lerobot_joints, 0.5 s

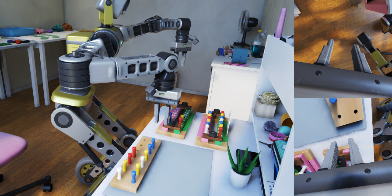R joints 109 97 -109 130 -92 91 -35, 288 -378 86, 1 1 -100, -92 38 0, 23. L joints 105 37 -92 104 104 -94 -168, 418 127 182, 0 0 -100, -83 -56 0, 39. Torso joints 228. Base. Camera 199 -1128 448, 4 94 -35, 100 -2 5
{"right_j1.pos": 109.2, "right_j2.pos": 97.3, "right_j3.pos": -109.1, "right_j4.pos": 130.0, "right_j5.pos": -91.7, "right_j6.pos": 90.9, "right_j7.pos": -34.6, "right_grip.pos": 21, "left_j1.pos": 105.1, "left_j2.pos": 36.9, "left_j3.pos": -91.8, "left_j4.pos": 104.2, "left_j5.pos": 103.7, "left_j6.pos": -94.2, "left_j7.pos": -168.3, "left_grip.pos": 36, "t1.pos": 227.8, "forward.pos": 0.0, "left.pos": 0.0, "turn_left.pos": 0.0}

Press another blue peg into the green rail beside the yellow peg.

{"right_j1.pos": 112.6, "right_j2.pos": 110.0, "right_j3.pos": -111.1, "right_j4.pos": 124.4, "right_j5.pos": -96.0, "right_j6.pos": 94.2, "right_j7.pos": -52.1, "right_grip.pos": 21, "left_j1.pos": 105.1, "left_j2.pos": 36.9, "left_j3.pos": -91.8, "left_j4.pos": 104.2, "left_j5.pos": 103.6, "left_j6.pos": -94.2, "left_j7.pos": -168.3, "left_grip.pos": 36, "t1.pos": 228.0, "forward.pos": 0.0, "left.pos": 0.0, "turn_left.pos": 0.0}
